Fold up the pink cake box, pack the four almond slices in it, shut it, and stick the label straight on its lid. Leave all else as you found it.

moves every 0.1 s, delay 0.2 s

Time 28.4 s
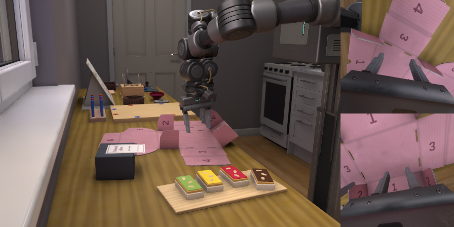C514 R535584567494600500498500600035e533484620 L525585531512599500404512473070e545489485

R522494552500501504500
R514499536
R506500516500500501500
hold
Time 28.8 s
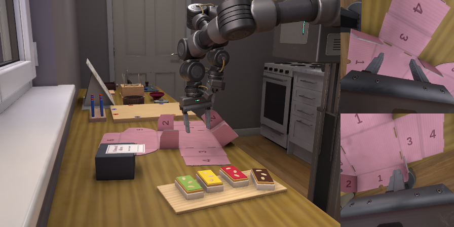C514 R544576584487599499499500600000e533478633 L525585531512599500404512473070e545488486

R500501499
hold
hold
hold
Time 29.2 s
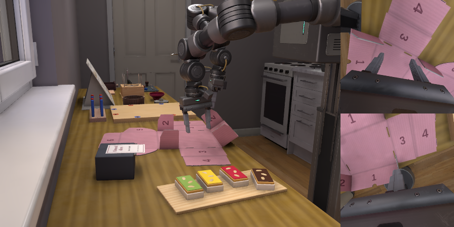C514 R546576588486599499499501600000e533478636 L525585531512599500404512473070e545488486

R500500501 L501500501
hold
hold
R500506500
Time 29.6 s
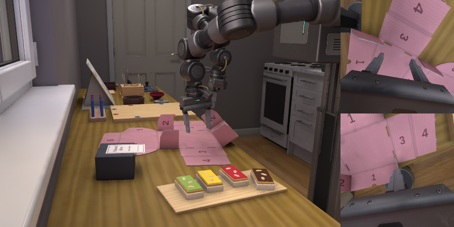C514 R546576588486599499499500600000e533478636 L525585531512599500404512473070e545488486

R499511501
R490512500
R479508499
R470511498
